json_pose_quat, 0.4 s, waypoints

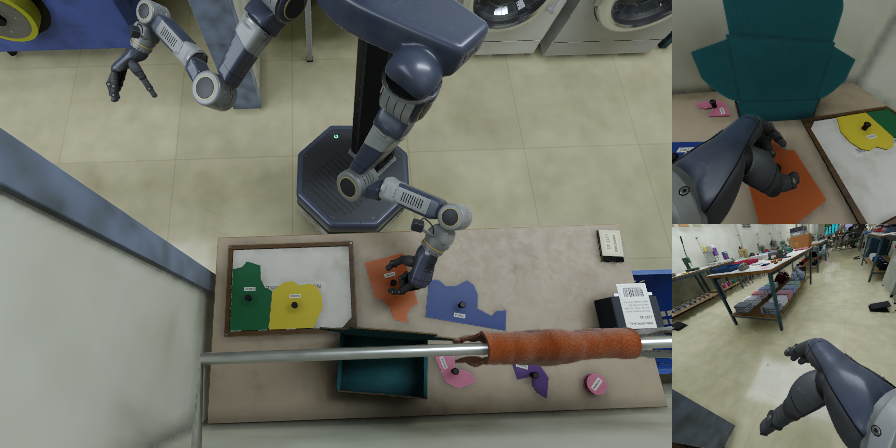R 499 -463 101, 44 56 -71, 79 -62 0, 96, tips 15 -12 123, 21 106 124, 4 106 125, -13 107 122, -28 104 102. L 352 457 68, 49 -43 -76, -67 -75 0, 27, tips 15 -18 124, 15 -76 126, 6 -44 74, -10 -40 66, -22 -39 59. Base. Camera 592 498 1133, -22 -22 -95, -71 70 0
{"right": {"position": [0.499, -0.463, 0.101], "rotation": [0.168, -0.832, -0.403, -0.343], "gripper": 0.096, "thumb": [0.015, -0.012, 0.123], "index": [0.021, 0.106, 0.124], "middle": [0.004, 0.106, 0.125], "ring": [-0.013, 0.107, 0.122], "little": [-0.028, 0.104, 0.102]}, "left": {"position": [0.352, 0.457, 0.068], "rotation": [0.122, 0.875, -0.334, 0.327], "gripper": 0.027, "thumb": [0.015, -0.018, 0.124], "index": [0.015, -0.076, 0.126], "middle": [0.006, -0.044, 0.074], "ring": [-0.010, -0.040, 0.066], "little": [-0.022, -0.039, 0.059]}, "base": [0.000, 0.000, 0.000]}

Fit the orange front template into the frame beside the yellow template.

{"right": {"position": [0.499, -0.462, 0.101]}, "left": {"position": [0.339, 0.473, 0.048], "rotation": [0.121, 0.877, -0.333, 0.325], "index": [0.015, -0.077, 0.125]}}
